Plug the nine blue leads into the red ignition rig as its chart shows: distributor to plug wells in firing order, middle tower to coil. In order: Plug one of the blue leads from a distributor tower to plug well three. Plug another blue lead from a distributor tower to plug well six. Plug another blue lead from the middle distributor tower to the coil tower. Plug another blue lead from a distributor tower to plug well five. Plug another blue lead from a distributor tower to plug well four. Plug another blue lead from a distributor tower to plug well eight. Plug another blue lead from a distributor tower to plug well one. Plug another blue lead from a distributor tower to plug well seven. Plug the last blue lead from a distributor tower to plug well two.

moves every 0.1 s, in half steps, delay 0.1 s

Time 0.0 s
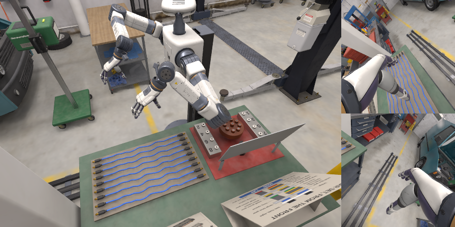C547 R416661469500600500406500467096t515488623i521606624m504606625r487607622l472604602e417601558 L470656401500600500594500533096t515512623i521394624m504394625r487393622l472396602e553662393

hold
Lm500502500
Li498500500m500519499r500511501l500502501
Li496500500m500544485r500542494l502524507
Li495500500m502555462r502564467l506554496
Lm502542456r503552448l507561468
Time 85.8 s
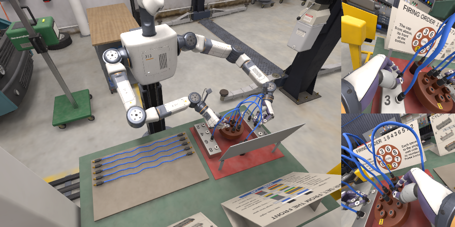C547 R572693405586552497501494400003t517534624i516559626m507545563r490543556l478542551e455671402 L619703416427554457451504587003t515465625i516440626m507455563r490457556l478458551e604658527

Rt501521492i504479491 Lt501485495i503515494
R502508500501500504500t502531486i506469485m500500501 L500510500500500502500t501477492i504523491r500500501l500500501
R504518501501500506500t503537481i507464479 L500520500501500504500t502471487i505529486
R504522501500500506500t503535482i505465480 L500526500t502472489i504526488r500499500
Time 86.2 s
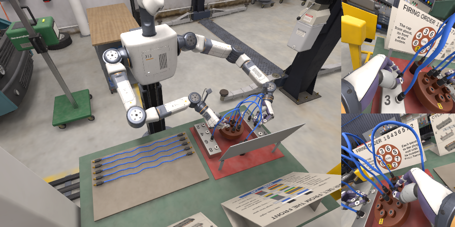C547 R573693406585552498501494400002t517534624i518558626m507545563r490543556l478542551e455671402 L619703416427554457451503587002t516465625i517441626m507455563r490457556l478458551e604659527

R505528503t504538479i507461477 L498530500t503469486i504530485l501500500e491522496
R503530503t504538479i508461476m500500499 L497530503t503465483i505534481e490524501
R503532503 L495532503t504462480i508537479e490522502
R505530503t503536480i508459475 L495534503504502501500t504460478i509539476
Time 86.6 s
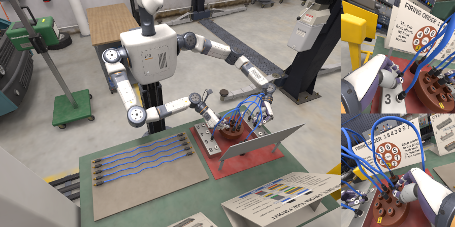C547 R573695406585553497501493400001t517536623i517559626m507545563r490543556l478542551e456671403 L619705417427552456451504587001t516464624i516441625m507455563r490457556l478458551e603662526

R507526502 Li508539477
L495532503
R505524503 Li508540476
R504518501 L498520500
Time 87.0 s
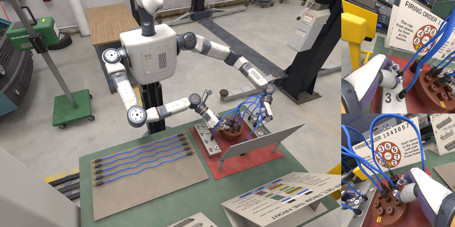C547 R573696406585553497501493400000t518538623i516561626m507545562r490543556l478542551e456672404 L619706417427552456451504587000t517462624i516439626m507455563r490457556l478458551e602663526

R503510497 L501512498
R503502495 L501504496
R502498493 L503498495
R501496496 L501496498
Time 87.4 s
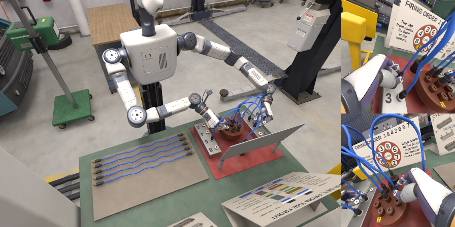C547 R573696406584554497501494400000t517537623i516560626m507545562r490543556l478542551e456672403 L619706417426553457451503587000t516463624i516440626m507455563r490457556l478458551e602663526

L501496498
Lt505465482i507536481r500500499l500500499
Lt504468484i506532484
Lt505465481i507536481
Rt503525489i505471487 Lt503475489i504525489
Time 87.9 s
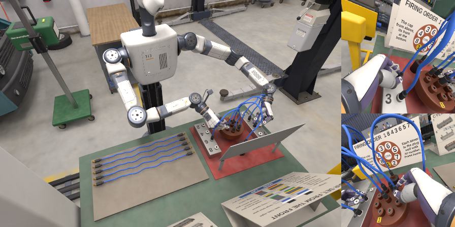C547 R573696406584555498501494400000t516537623i516560626m507545562r490543556l478542551e455672403 L619706417426553458452502587001t515463624i516440626m507455563r490457555l478458550e603662526

Rt501506498i501493498 Lt501494498i501506498
Rt500499500i500502500 Lt500501500i499498500
Rt500497500i499504500 Lt499503500i498496500
Rt500497500i499505500 Lt500503500i499495500l500500501
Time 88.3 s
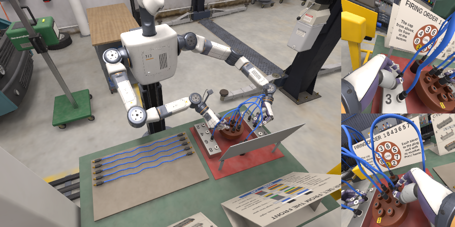C547 R573696406584555498501494400004t516534624i516561626m507545562r490543556l478542551e455671403 L619705416426553458452502587004t515466625i516438626m507455563r490457555l478458550e603662526

hold
Li499500500
hold
R500500500 Li500502500
Le492518500
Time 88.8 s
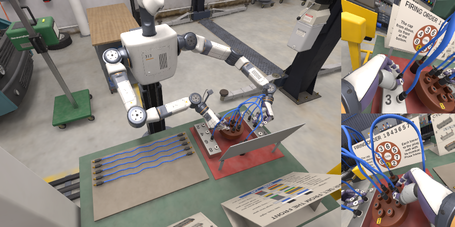C547 R573695405584555498501494400009t516532624i515566626m507545562r490543556l478542551e455671403 L619705416426553458452502587008t515468624i515435626m507455563r490457555l478458551e603662526

Lt500502500m500500502r500500503l501502502e485532500
Lm500501507r500501504l500501503e481538499
Lm500501505r500502507l501501504e481538497
Lm500502506r500501503l500501502e480540495
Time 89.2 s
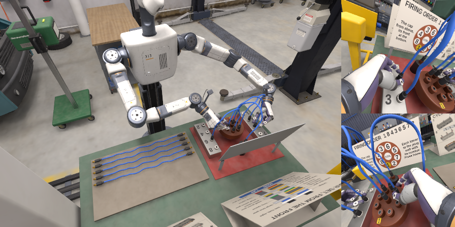C547 R573695405584555498501494400009t516532624i515566626m507545562r490543556l478542551e455671403 L619705416426553458452502587009t515469624i515436626m507456565r490457558l478459553e600667526

Lm500502504r500503504l501502504e477542491
Lr500502503l501501504e476542488
Ri500499500m500500502r500499502l500499501 Lm500500502l501501504e473542484
R494494500 L505494503r500500502e480532487
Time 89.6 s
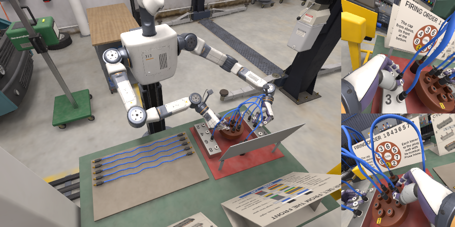C547 R573695405584555498501494400009t516532624i515566626m507545562r490543556l478542551e455671403 L619705416426553458451502587008t515470624i515436626m507458571r490460563l478461557e596675524

R482482501l500500501e486488487 L517482508m500499501
R468476504t500499500i500499499m500498503r500500503l501499503e477488481 L526474520m500499501r500499501
R461482510m500498504r500500504l501499503e473494484 L527472532
R454496516t499499501m500498505r500499503e466506490 L521478548m499499501
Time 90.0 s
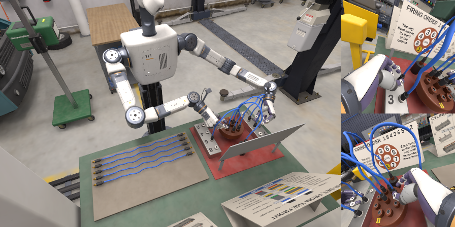C547 R569692405584555498501494400008t516532624i515565626m507544565r490542558l478541552e453670401 L622702418426553458451502587008t515470624i515436626m507458572r490460565l479461559e594678523

R442510523i500499500m499501507r500500502l501498503e457514492 L512482565500502500500m499499501
R425520523500500502500r500500502l501498503e442516490 L500486574500506500500m500499501
R407522518501500506500r500500502e429512487 L483486572503508497500
R398516505501500510500m500500502r500500502l500500502e419500482 L468486560506510492500
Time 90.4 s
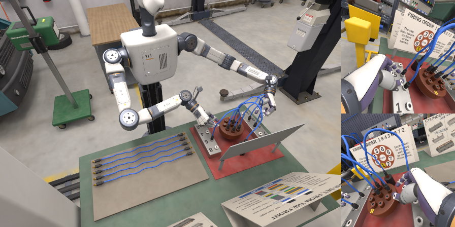C547 R558694409583555498501494400008t515530624i515564626m506543572r490541562l479538557e444672399 L625699430426553459453502588009t515470624i515436626m506457574r490460566l479461560e595675532

R392514497501500518500r500500502e418486478 L453488543509510485500
R393510486501498527500m500500501r500500502e419470475 L443490527511510479500
R398506479500494533500l500501501e419458473 L438490514513508472500
R402504473501492535500r500499501e424450476 L435492504515508469500
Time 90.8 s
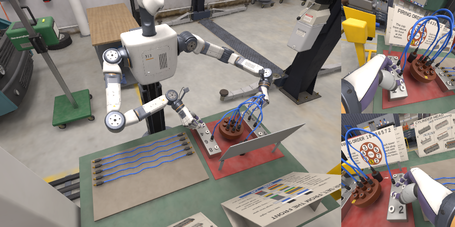C547 R536697409576565498502495400008t515530625i515564626m506543574r490541564l478538559e428670394 L616696440429563467458501591009t515470624i515436626m507456574r490460566l479461560e594668545

R405502469499492537500r500499501e426444478 L431494497514508467500
R409502466499490537500e428440483 L430496491514508467500
R410502463499490537500e427438488 L426496486514506467500e516448506
R410500461499490537500e426440494 L425498480512506466500e523440492
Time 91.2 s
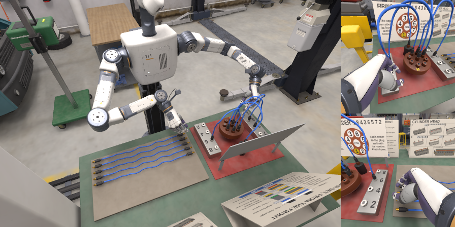C547 R516698404558581502509496400008t515530625i515564626m506543574r490540566l478539559e412659390 L603696441444580478463500593009t515470624i515436626m507456574r490460566l479461560e596658552

R409500459497490536500e428444502 L424500476512506466500e531430478
R413500460496490534500e432450507 L426502476512504468500e526464464
R419502459496492532500e438456510 L430502475511502470500
R424502460497492530500e441458513 L430502470510500473500
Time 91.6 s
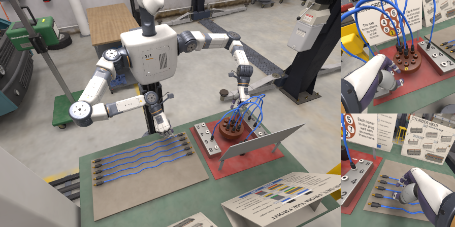C547 R496699396536593503517497401008t515530625i515564626m506543574r490540566l478539559e397648390 L588696437464592488467500594009t515470624i515436626m507456574r490460566l479461560e601647548

R421502458495492530500 L427504465509500471500
R413502452494490533500 L421506458510500466500
R409504449494490534500 L416506453511500464500
R406504446494490534500 L413506450511500464500
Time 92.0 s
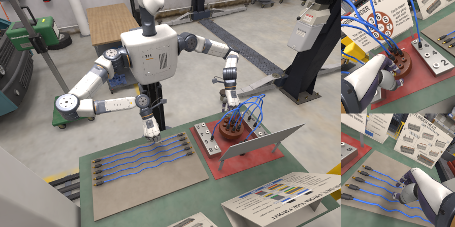C547 R479699387515599502523498403008t515530625i515564626m506543574r490540566l478539559e385640394 L574697430484599494467500594009t515470624i515436626m507456574r490460566l479461560e600665534

R408506445492490535500e453472526 L414508446514500465500
R409508445491492535500e459478525 L415512443514500465500
R411508444490492534500e463484526 L417514441513500464500
R413510444488494534500e469490522 L419514440511500464500
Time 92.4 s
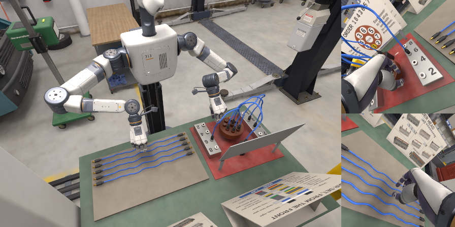C547 R459700376490599497530500405008t515530625i515564626m506543574r490540566l478539559e374635399 L557699419508600503467500594009t515470624i515436626m507456574r490460566l479461560e591681504

R413510442488496534500e474490519 L418514438511500464500
R412512440488498532500 L419516434512500466500
R412514438491500529500 L422520431511500470500
R412518440492500525500 L426522428508502475500
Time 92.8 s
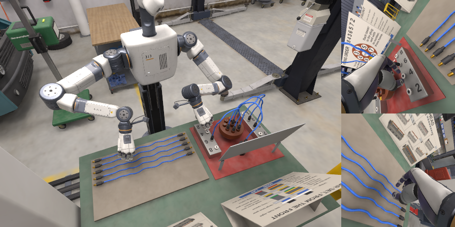C547 R440702363468594489533500406008t515530625i515564626m506543574r490540566l478539559e368633404 L542702407532594511467500594009t515470624i515436626m507456574r490460566l479461560e577685476

R414520439492500518500 L432524427506502482500e424484422
R416522439493500514500 L435524424505500486500
R423522441496500509500 L444524426502500491500
R435524447497500505500 L456524433
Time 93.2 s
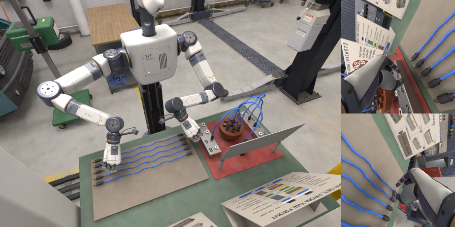C547 R422706351455588484533500406008t515530625i515564626m506543574r490540566l478539559e363633409 L528706392546587517467500594009t515470624i515436626m507456574r490460566l479461560e560682459

R448520458 L469520444
R461516467 L478516456
R476508479 L489510472
R490504492
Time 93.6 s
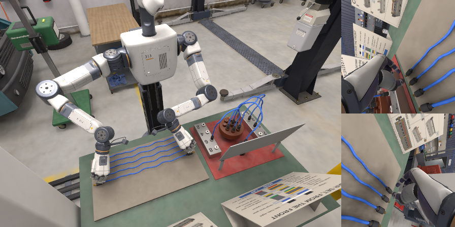C547 R411710341453587484533500406008t515530625i515564626m506543574r490540566l478539559e360634411 L521710380547586517467500594009t515470624i515436626m507456574r490460566l479461560e549680452

hold
hold
hold
R502514501500502500500t500498500i500502500 L498514499t500502500i500499500
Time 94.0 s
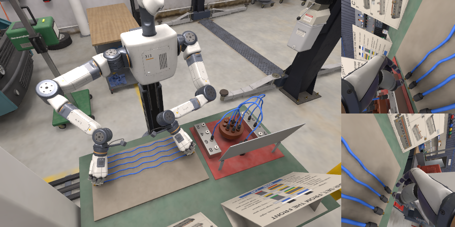C547 R409711340453587483533500406008t515530625i515564626m506543574r490540566l478539559e360634412 L520711379547587516467500594009t515470624i515436626m507456574r490460566l479461560e549680451

R502528501 L498528499
R502538501i500501500 L498538499
R500538502500502500500e513504486 L500538498
R500530502 L500532500
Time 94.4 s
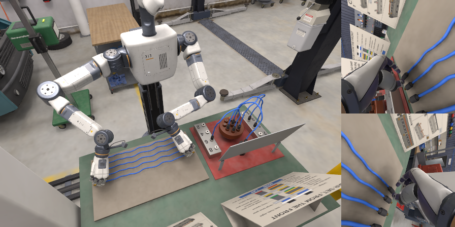C547 R410715340453587484532500405011t515529625i515565626m506544574r490540566l478539559e361636411 L520715378547587516467500594011t515472624i516435626m507456574r490460566l479461560e548682452

R500520500 L500522500
L500510500
R500504500 L500504500
Li500499500
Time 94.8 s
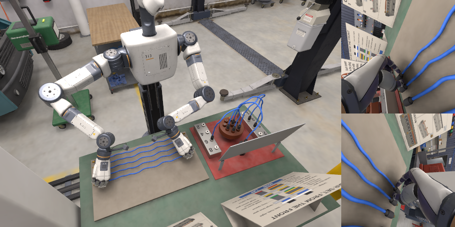C547 R410720341453587484531500405010t515529624i515565626m506544574r490540566l478539559e363636409 L520720378547587516467500594011t515472624i515436626m507456574r490460566l479461560e547683453

hold
Rt501499500
Rt500505500i500495500 Lt500495500i500505500
hold
Rt500505500i500494500 Lt500495500i500506500
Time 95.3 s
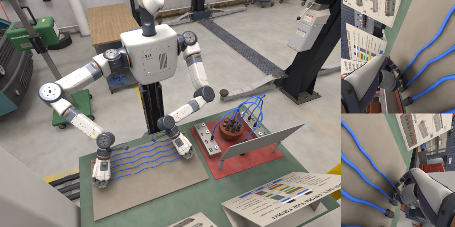C547 R410720341453587484531500405010t515529624i515565626m506544574r490540566l478539559e363636409 L520720378547587516467500594011t515472624i515435626m507456574r490460566l479461560e547683453

R500502500t501505500i501493500 Lt500495500i501508499
Rt500501500i501492500 Lt500495500i501509499
Rt501505498i502492497 Lt500501500i501510499
Rt502514495i503483493m500500497r500500498l501500498 Lt501495498i502510497
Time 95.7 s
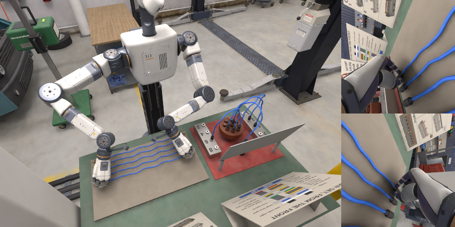C547 R410720341453587484531499405004t515533625i515561627m506543574r490540566l478539559e363636409 L520720378547587516467501594004t515466625i515438627m507456574r490460566l479461560e547683453

Rt503524490i505476488r500500497 Lt502485495i503519493m500500498r500500498l500499498
Rt503526489i505475488m500500497l501501497 Lt503475490i505526488m500500497r500500497l501500497
Ri505475489m500500497r500500497 Lt503474489i505527487m500500497l501500497
Rt503525490m500500497r500500497l501501498 Lt503474489i505528487m500500497r500500497l501500497
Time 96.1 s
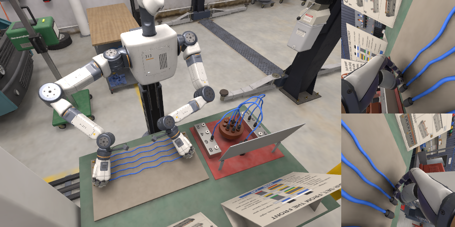C547 R410720341453587484531500405002t515535624i516559625m506544572r490540563l479539557e363636409 L520720378547587516467501594002t515465624i515441626m507456572r490460564l479461558e547683453

Rm500500497l500500498 Lt503475490m500500497r500500497
Rm500500497r500500497l500500498 L500504502502500500500m500500497l500500498
Lm500500497r500500497l500500498
Rm500500497r500501497l500501498
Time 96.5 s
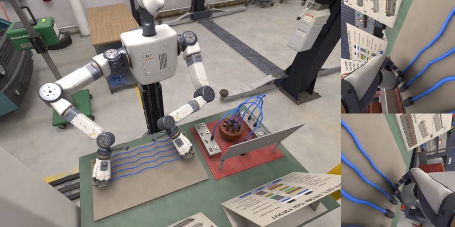C547 R410720341453587484531500405002t515535624i516559626m506544568r490540560l479540554e363636409 L520720378547587516467501594002t515465624i516440626m507456569r490460561l479461555e547683453

R500498500 L499502502m500500497r500499497l500499498
R500484500m500500497r500501498l500501498 L499486502
R500462502502500500500t503521492i504478491m500500497r500501498l500501498 L500466506500500502500m500500497l500499498e511486493
R505442519502500493500t502514496i503485495 L505444521498500509500t503478492i503525490r500499499
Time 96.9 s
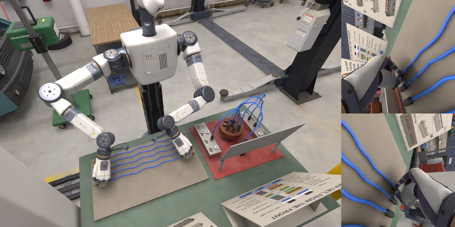C547 R410719341453587484531500405002t515535624i516559626m506544565r490541558l478541552e362636409 L520719378547586516467500594002t515465624i517440626m507456565r490459558l479460553e547683453

R512434538504500484500t502511497i502488496m500501498r500501499 L514436540496500516500t502486496i501518494m500499498l500499499
R521440548508500475500r499502499 L523442550492500525500t502487496i501516494r499499499l500499499
R528452544512500468500t502514495i502485495m500501500 L531452548490498532500t503484494i503518493r499499499
R532464537513500464500t502517494i503483494 L533464539489498536500t503480493i504520492r499499499
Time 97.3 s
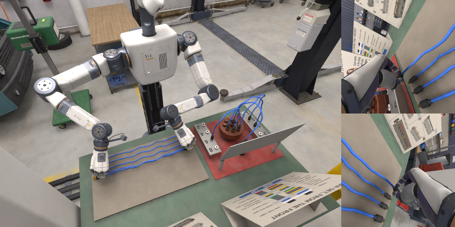C547 R412707347461591487531500405003t515534624i516559626m506545562r490542556l478542551e356632416 L522708384538591513467500595003t515466625i516441626m507455563r490458557l478459551e555682456

R535470532513500464500t501515495i502485495 L531470533489500536500t503477491i504521491r500499499
R539472533511500464500t501512496i501487495 L529472532489500536500t503475490i504524490
R544470536511500462500i501488496 L529472534489500536500t503473489i502526488r500499500
R549472539513500462500 L530472536489500536500i504526488e545516563
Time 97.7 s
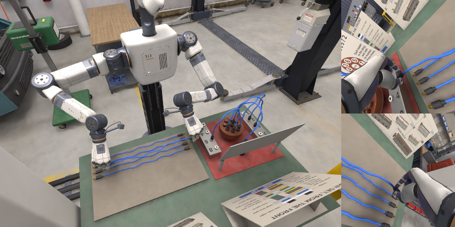C547 R421701355485599495532500405003t515534624i516559626m506545563r489543556l478542551e351631423 L527701392514599505467500594003t515466624i517442626m507455563r490458556l478458551e565687468

R555474538513500464500 L530474536489500536500t503475490i504523490
R561476538513500464500 L532476535489500536500t503477491i503522491
R564478539511502464500 L532478535489500536500t503480493i502519493
R568480540511502464500 L532480537487500536500t505479492i498522490
